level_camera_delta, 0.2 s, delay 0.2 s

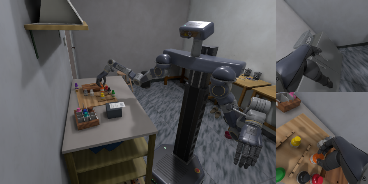R -329 581 1312, 0 100 0, -89 0 -46, 13, tips 15 32 124, 24 59 125, 6 61 125, -10 40 60, -21 40 54. L 443 508 454, -12 98 -16, 58 20 79, 96, tips 15 12 123, 21 -106 124, 4 -106 125, -13 -107 122, -28 -104 102. Base. Camera 680, 1 44 90, 100 -3 0

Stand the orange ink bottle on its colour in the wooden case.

R488455414500515500487t501516495i498494498m499491497r500501496l500501497 L500500500500500500500 B500500500
